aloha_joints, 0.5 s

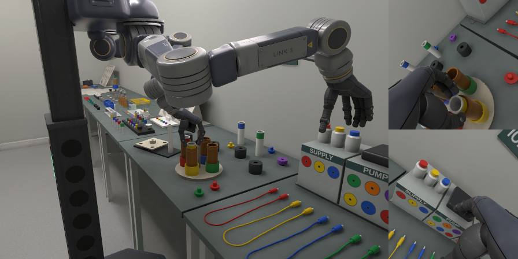R joints 91 80 -73 75 88 -68 -20, 451 -572 1063, 0 0 -100, 100 0 0, 96, tips 15 -12 123, 21 106 124, 4 106 125, -13 107 122, -28 104 102. L joints -29 89 -118 100 53 -87 131, 275 -142 920, 1 1 -100, -99 14 -1, 35, tips 16 -22 125, 24 -72 125, 6 -73 126, -10 -43 56, -22 -41 51. Torso joints 636. Base. Camera -179 -942 1245, 48 83 -29, 86 -51 -1
[-0.510, 1.553, -2.052, 1.742, 0.928, -1.515, 2.286, 0.37, 0.016, -0.022, 0.125, 0.024, -0.072, 0.125, 0.006, -0.073, 0.126, -0.010, -0.043, 0.056, -0.022, -0.041, 0.051, 1.591, 1.396, -1.277, 1.303, 1.534, -1.191, -0.357, 1.00, 0.015, -0.012, 0.123, 0.021, 0.106, 0.124, 0.004, 0.106, 0.125, -0.013, 0.107, 0.122, -0.028, 0.104, 0.102, 0.636, 0.000, 0.000, 0.000]

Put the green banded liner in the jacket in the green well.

[-0.469, 1.673, -1.939, 1.811, 1.042, -1.580, 2.221, 0.39, 0.016, -0.021, 0.125, 0.024, -0.073, 0.125, 0.006, -0.073, 0.126, -0.010, -0.039, 0.064, -0.022, -0.040, 0.058, 1.592, 1.394, -1.279, 1.304, 1.532, -1.189, -0.358, 1.00, 0.015, -0.012, 0.123, 0.021, 0.106, 0.124, 0.004, 0.106, 0.125, -0.013, 0.107, 0.122, -0.028, 0.104, 0.102, 0.638, 0.000, 0.000, 0.000]
